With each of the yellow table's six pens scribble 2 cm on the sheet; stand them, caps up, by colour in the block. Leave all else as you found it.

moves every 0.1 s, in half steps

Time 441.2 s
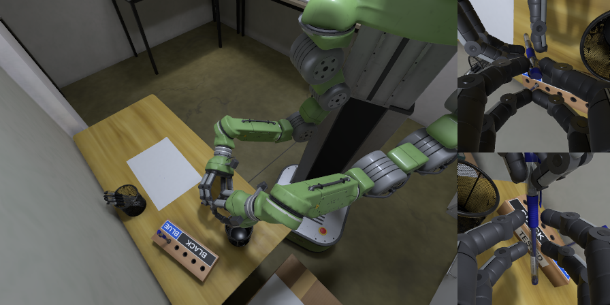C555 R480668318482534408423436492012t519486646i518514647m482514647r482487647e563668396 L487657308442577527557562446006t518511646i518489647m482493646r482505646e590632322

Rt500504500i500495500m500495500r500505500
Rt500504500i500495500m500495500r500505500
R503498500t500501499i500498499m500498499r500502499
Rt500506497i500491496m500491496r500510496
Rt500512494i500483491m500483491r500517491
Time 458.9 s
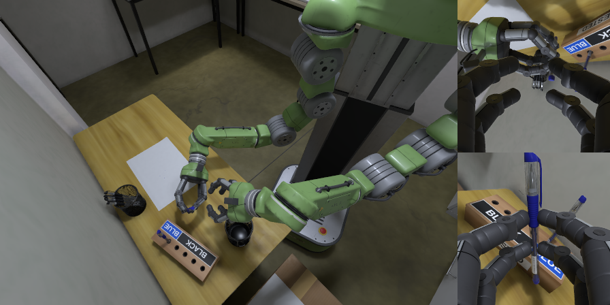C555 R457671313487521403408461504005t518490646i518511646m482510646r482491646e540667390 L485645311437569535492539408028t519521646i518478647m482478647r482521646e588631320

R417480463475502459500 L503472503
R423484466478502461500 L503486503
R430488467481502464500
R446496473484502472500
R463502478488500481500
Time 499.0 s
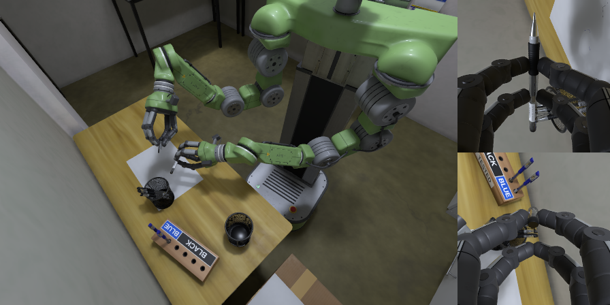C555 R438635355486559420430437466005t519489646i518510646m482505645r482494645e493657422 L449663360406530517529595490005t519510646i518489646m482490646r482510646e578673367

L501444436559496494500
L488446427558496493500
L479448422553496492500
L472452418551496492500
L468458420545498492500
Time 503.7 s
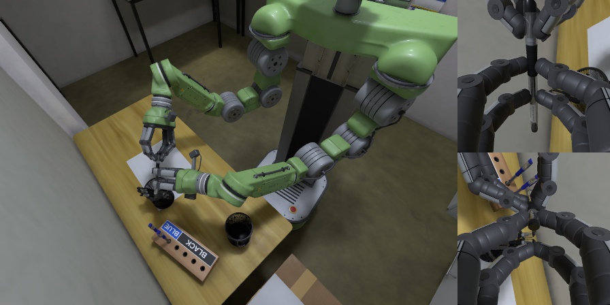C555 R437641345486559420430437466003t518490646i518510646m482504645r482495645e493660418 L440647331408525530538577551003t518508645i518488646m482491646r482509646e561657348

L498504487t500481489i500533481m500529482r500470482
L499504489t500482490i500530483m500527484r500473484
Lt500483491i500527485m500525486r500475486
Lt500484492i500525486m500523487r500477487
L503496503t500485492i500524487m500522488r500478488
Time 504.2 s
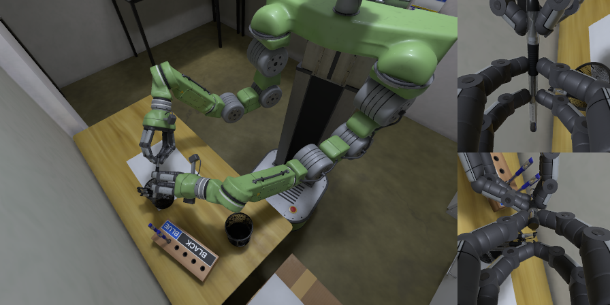C555 R436642343486559421430437466003t518490646i518510646m482504645r482495645e493660417 L439648329408524531537578550004t518509646i518489646m482491646r482509646e560657347

Rt500524487i500465478m500468478r500531479 Lt500486493i500523488m500521489r500479489
R503500500t500509496i500487494m500488494r500512494 Li500522489
R503498500t500499500i500500501m500501500r500499500 Lm500520489r500479489
Rt500499500i500501500 Lm500520490r500480490
R503498503t500498500i500501500m500501500r500499500
R505494507t500498499i500502499m500501499r500499499 Li500521490
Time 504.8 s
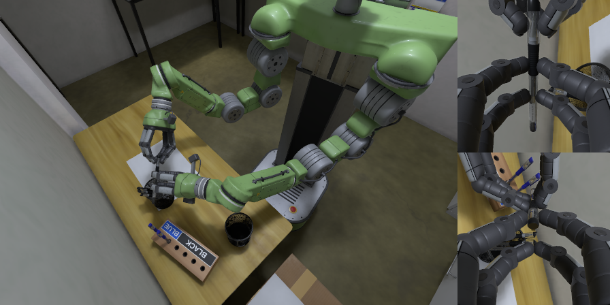C555 R436642344486559421430437466008t518488646i518512647m482507646r482493646e493660417 L439648329408524531537578550005t518509646i518489646m482490646r482509646e560657347

R505490512t500495500i500505500m500507500r500493500 Lt500486494
R505482521t500490500i500510499m500514500r500487500
R508476526t500492501i500509500m500513501r500488501
R508480524i500506500r500491501
R507486517m500504501
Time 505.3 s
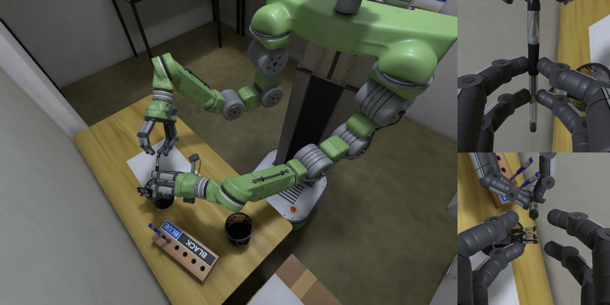C555 R437638349486559421430437466027t518478646i518522646m482520646r482481646e493658419 L439648329408524531537578550005t518509646i518489646m482491646r482510646e560656347

R503492508m500502500
hold
Rm500501500 L503498500
hold
L506498500
R499498501503500500500 L513502498506498500500
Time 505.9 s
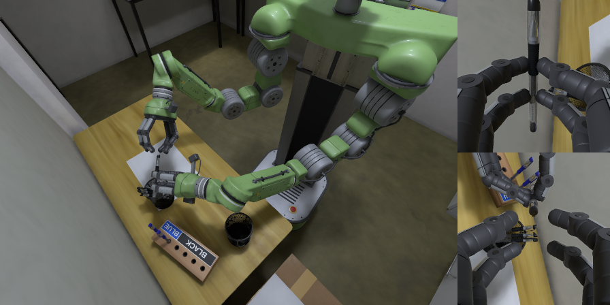C555 R437637350486559421430437465028t518478647i518522646m482522646r482479646e493658420 L439648329408524531537578550005t518509646i518489646m482491646r482510646e561657347

R493498499508502497500 L522506493513496498500
R478504488517504493500 L535514485524494497500
R464510481526508489500 L547520475532492497500
R452518470536512484500 L552528461541490496500
R443526462543514482500 L551530449549488496500
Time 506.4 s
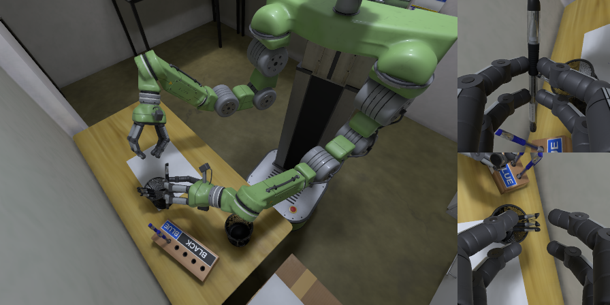C555 R429640346488575435423452458028t518478647i518522646m482522646r482479646e486647413 L449653323407519530535562570005t518509646i518489646m482491646r482510646e568661347

R443532462549516482500 L539532439552488496500
R449532464550516483500 L525532428551490497500
R456530471550518486500 L513530420548492498500
R463530478549518490500 L503530416544494496500t500485492m500519490r500481490
R471528484545518492500 L494528420540494498500
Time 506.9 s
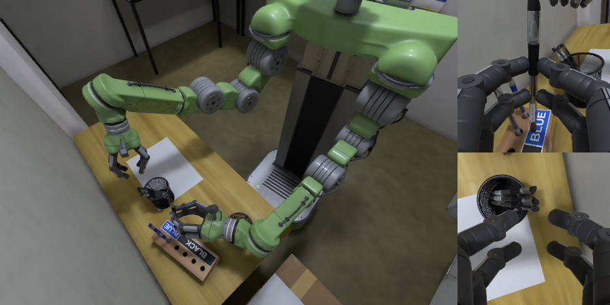C555 R415650339496597477411486456028t518478647i518522646m482522647r482479646e474624394 L454662303404508528529522593005t518509646i518489646m482491646r482510646e570662339

R478524488538516494500 L488526427534494498500
R487516494527510497500 L486524444525496499500
R494510497517506499500 L487520464515498498500
R500504503508504500500 L492516485507498498500
L496510496503498500500
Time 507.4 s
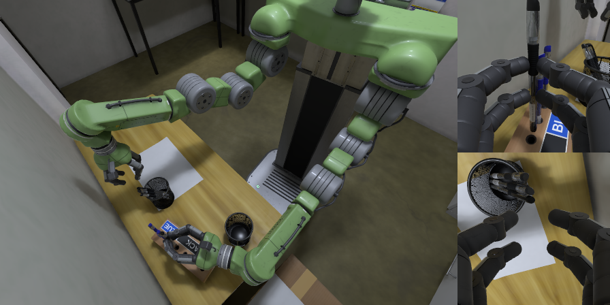C555 R412655337499600500407500462028t518478647i518522646m482522647r482479646e469614385 L451668289404504527527501596005t518509646i518489647m482490646r482510646e564658329

hold
hold
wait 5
L503498503
hold
hold
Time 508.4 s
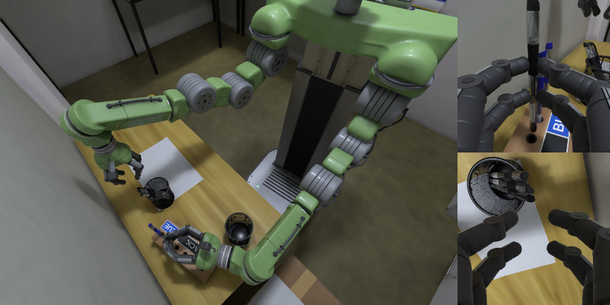C555 R412655337499600500407499462028t518478647i518522646m482522647r482479646e469614385 L450669290404503527527501596005t518509646i518489647m482490646r482510646e564658329

R503506503 L501500501
R504518501 L501504501
R504536501500498500500 L503508500497500500500
R507548501500496500500 L503510500
R509554502 L503512500
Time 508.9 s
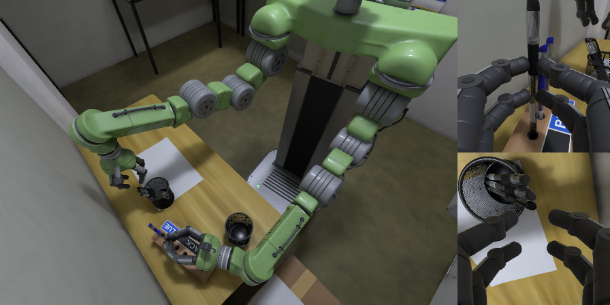C555 R412662337499600500408499461028t518478647i518522646m482522647r482479646e470620386 L450671289404504527527502596005t518509646i518489647m482490646r482510646e563659329

R511552502499498501500t500503500i500498500m500497500r500502500 L504514501
R514540505t500505500i500496500m500495500r500504500 L504512501
R516526506 L504510501
R512516505t500505500i500496500m500495500r500504500 L503508503
R509508502t500505500i500496500m500495500r500504500 L501506501
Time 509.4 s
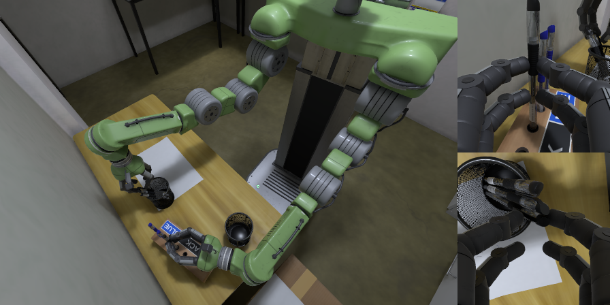C555 R414673338498600499408498460018t518484647i518518646m482516647r482483646e473630387 L450675289404504527527502596005t518509646i518489647m482490646r482509646e563660328

R506504503t500502500i500496500m500495500r500504500
Rt500499500i500501500m500495500r500504500
Rm500495500r500504500
Rm500495500r500504500
Rm500495500r500504500
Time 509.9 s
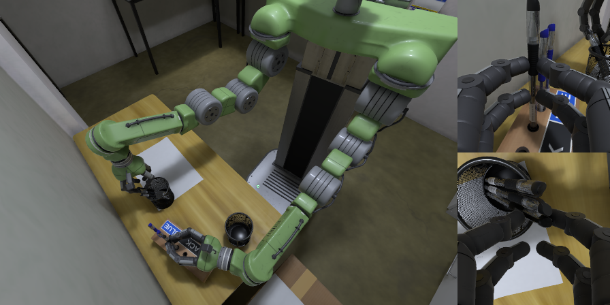C555 R415673338499600499408499460019t518484646i518519647m482509647r482489646e473630387 L450675289404504527527502596005t518509646i518489647m482490646r482509646e563660328

Rm500495500r500504500
Rm500496500r500504500
Rm500497500r500504500
Rr500505500
Rt500502499i500496499m500495498r500504498
Rt500503499i500495498m500494497r500504497
Rt500503499i500494498m500493497r500504497
hold
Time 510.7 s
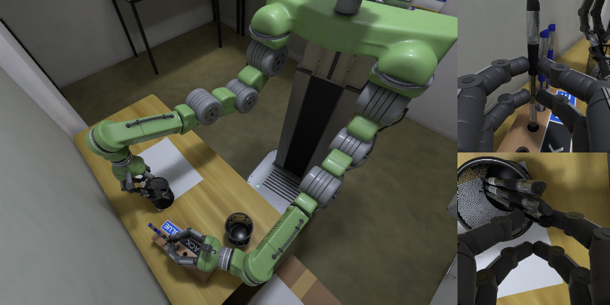C555 R415673338499600500408499460016t518485646i518518646m482505647r482492646e473630387 L450675289404504527527502596005t518509646i518489647m482490646r482509646e563660328

Ri500496499
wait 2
R506494503e498510496 L504502501e497496497
R510490504 L504506501e495492493
R517484508 L501512501e494496492
R523478510 L501516501
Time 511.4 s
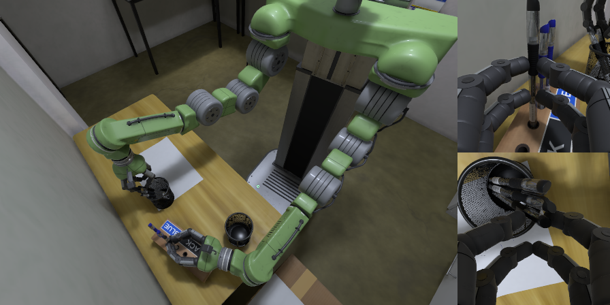C555 R416671339498600499408498460015t518486646i518517646m482504647r482492646e474631388 L450677289404504527527502596005t518509646i518489647m482490646r482509646e563659328

R528470514499500501500 L503520503
R532460518496500502500t500502500 L503518503t500489494i500516493m500515493r500485493
R535452524490500502500 L503514503t500496498i500505498m500505498r500495498
R534446528486502504500i500499500r500505498 L504506501t500501500i500499500m500499500r500501500
R524454524485502505500t500502501i500498501m500499500r500504500 Lt500501500i500499500m500499500r500501500
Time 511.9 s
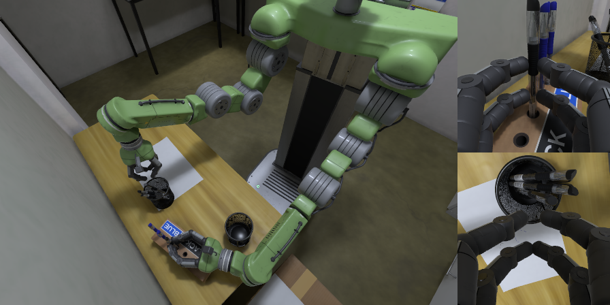C555 R424660344496600492408493461010t518488646i518514645m482504647r482492646e481628395 L450681289404504527527502596007t518510646i518487647m482489646r482510646e562660327

R512476514t500503501 L501498501t500502500i500499500m500499500r500502500
R502494504t500503501i500498501m500499500r500504500 Lt500502500i500498500m500498500r500502500
Rt500505500i500497500 Lt500505500i500495500m500495500r500505500
Rt500505500i500496500 Lt500505500m500495500r500505500
Rt500505500i500496500m500498499
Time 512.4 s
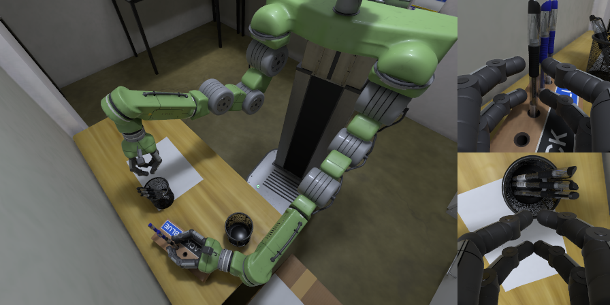C555 R425658345495599489408490461003t518492647i518511646m482506648r482493647e483628397 L450681289404504527527502596015t518514646i518484647m482486646r482514646e562660327

Ri500496500
Ri500496500 Lm500499500
Ri500495500 Li500500499m500499500r500501500
Rt500502499i500498499m500495498r500504498
Rt500504498i500496498m500493497r500507497 Lt500501500
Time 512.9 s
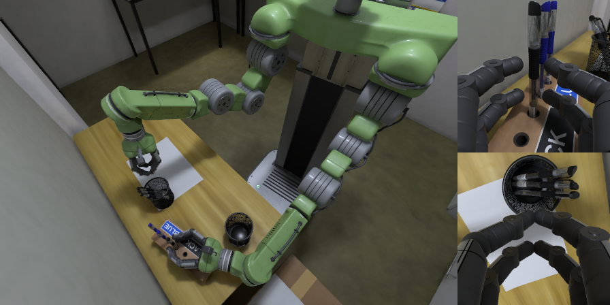C555 R425658345495599489408491461000t518495647i518508647m482506648r482493647e483628397 L450681289404504527527502596019t518517646i518482646m482482646r482517646e562660327

hold
Rt500505498i500495498m500493497
Rm500493497 Lt500503500i500497500m500497500r500503500
R496498496 L508498500t500504500i500496500m500496500r500504500
R487496488503498500500 L514496499
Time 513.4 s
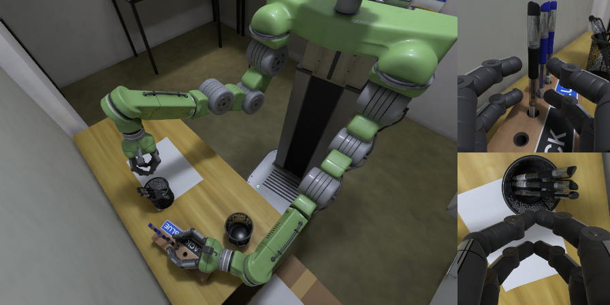C555 R425658345495599489408491461000t518496647i518508647m482506647r482494647e482628397 L451681289404504527527502596024t518520646i518480646m482480646r482520646e563661327

R473492479506494500500t500499499i500499499m500498498r500502498 L524488497
R463490472507492498500t500490500i500507500m500508499r500492500 L534480495496500499500
R457490470507490498500t500483500i500513500m500516500r500485500 L537464501488500495500
R458488472508490500500t500484500i500513500m500516500r500485500 L532448513478500491500
R469486483508490500500m500511500 L520432529467502486500
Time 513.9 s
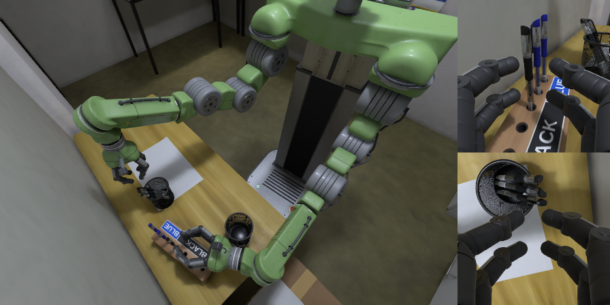C555 R414656338498600496411496454021t518481647i518518647m482518647r482482647e472619388 L458674289404510525526509596028t518522646i518478646m482478647r482522646e569662332

R484488494506492500500t500497500i500504500m500504500r500496500 L509424543459504482500
R494492497 L503418554452504481500
R500496500500498503500 L499418558449504481500
L498418562451506483500
L496422567454508485500
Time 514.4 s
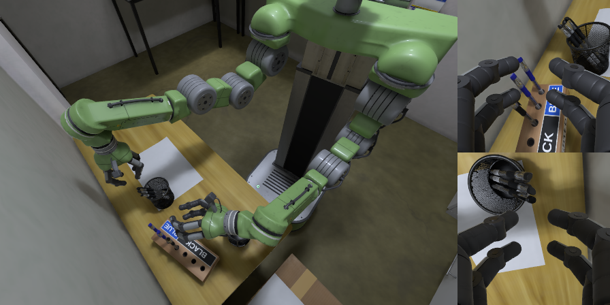C555 R412654337498600499413498451027t518478647i518522646m482522647r482478647e470615385 L459656302408534519533541585028t518522646i518478646m482478647r482522646e571655342

L497428572457510491500
L497438575462512495500
L497446581466514502500
L497456587474514508500
L499468582482512514500
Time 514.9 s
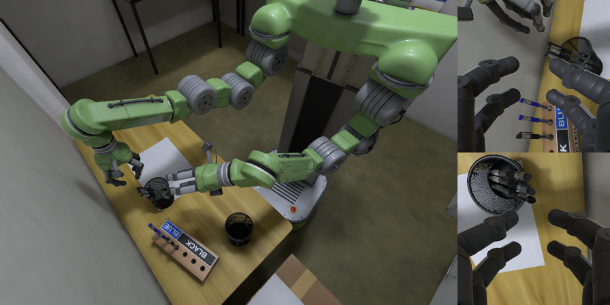C555 R412655336498600499413497451027t518478647i518522646m482522647r482478647e470615385 L457638324411543513542569559028t518522646i518478646m482478647r482522646e569651351

L499480572490512518500
L500492554494510516500
L500498535498506511500
L502500518
L503498506500502503500
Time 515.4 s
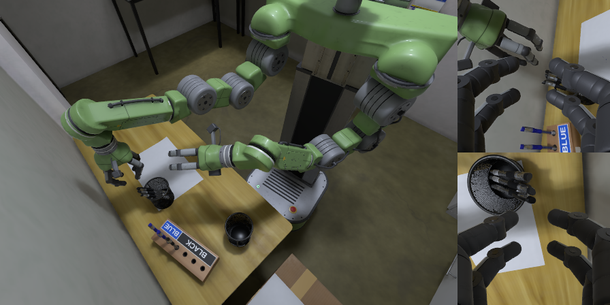C555 R412655336498600499413497451027t518478647i518522646m482522647r482478647e470615385 L456635337407534516537576553028t518522646i518478646m482478647r482522646e572656356

hold
L503500500501500501500
hold
hold
Le488508495
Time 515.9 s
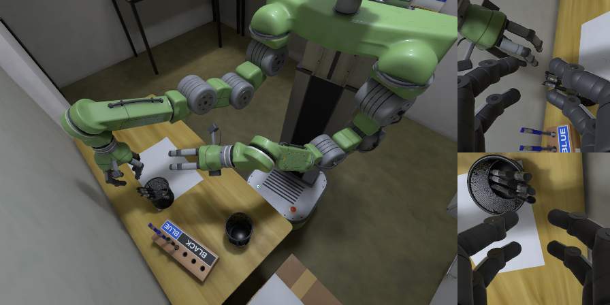C555 R412655336498600499413497451027t518478647i518522646m482522647r482478647e470615385 L456635337407533517537576553028t518522646i518478646m482478647r482522646e572656356

hold
R504506501
R504516501
R501534501
R501548501e497546497 Le499498499
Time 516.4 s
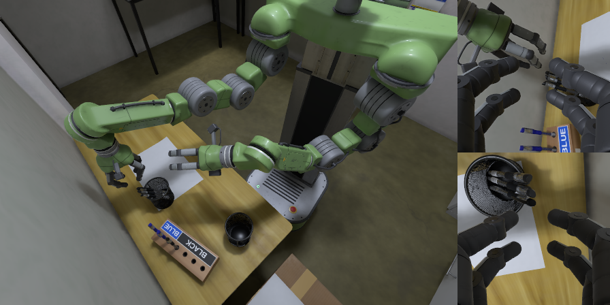C555 R412659336498600498413497451027t518478647i518522646m482522647r482478647e470619385 L456635337407533517537576553028t518522646i518478646m482478647r482522646e572657356

R506554503501500499500e497530497 Le494504497
R510552504t500502500i500498500m500497500r500502500
R512540505t500505500i500495500m500495500r500505500
R513530506m500495500r500505500
R513518506t500505500i500495500m500495500r500505500
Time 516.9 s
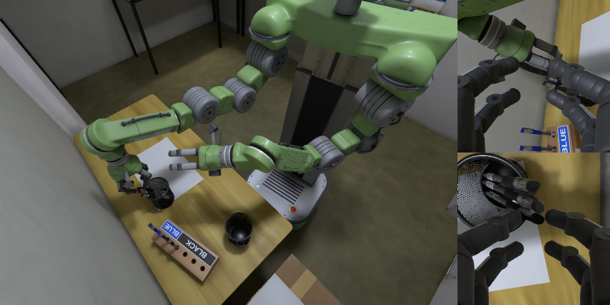C555 R413671337498600499413498451020t518482647i518518646m482518647r482482647e471628386 L456635337407533517537576553028t518522646i518478646m482478647r482522646e572658356

R510510507t500505500i500495500m500495500r500505500
R506504503t501500500i500498500m500495500r500505500 L503498500
Ri500500499m500494500r500505500
Rt500498500m500494500r500505500
Rm500494500r500505500
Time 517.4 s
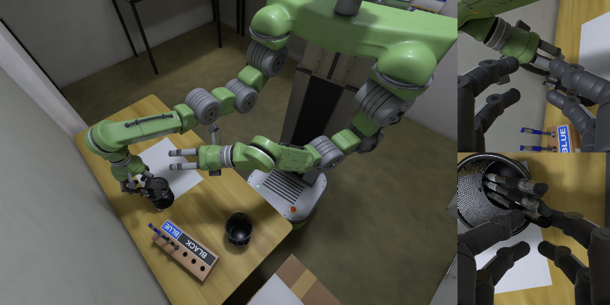C555 R414673338498600499413498451018t519484646i518518646m482511647r482489647e472630387 L456635337407533517537576553028t518522646i518478646m482478647r482522646e572658356

Rm500494500r500505500
Ri500501501m500495500r500505500
Rt500502500i500498500m500497499r500503499
Rt500505498i500493498m500494496r500506496
hold
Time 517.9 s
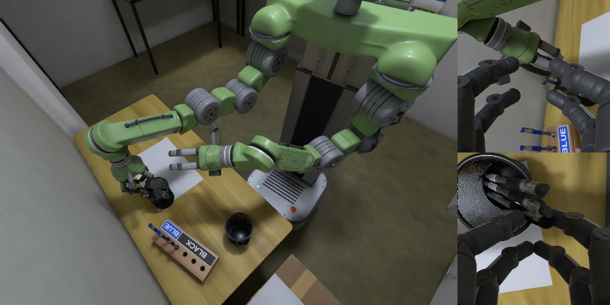C555 R414673338499600499413498451016t518485646i518518647m482506647r482493647e472630387 L456635337407533517537576553028t518522646i518478646m482478647r482522646e572658356

Rt500505499i500493498m500493497r500507497
Rt500504499r500506498
hold
Rt500503499i500493498
hold
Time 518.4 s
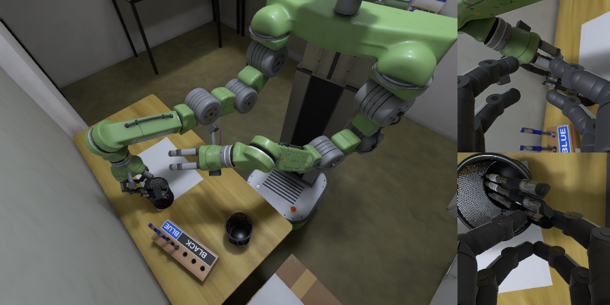C555 R414673338499600499413498451015t518486646i518517647m482505646r482493646e472630387 L456635337407533517537576553028t518522646i518478646m482478647r482522646e572658356

hold
hold
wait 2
R503498500
hold
hold
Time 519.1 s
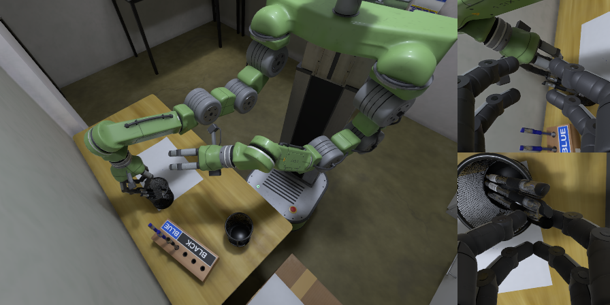C555 R414673338499600499413498451015t518486646i518517647m482505646r482493646e472629387 L456635337407533517537576553028t518522646i518478646m482478647r482522646e572658356

R506496503
R509494505
R513492506
R517488508
R523486510
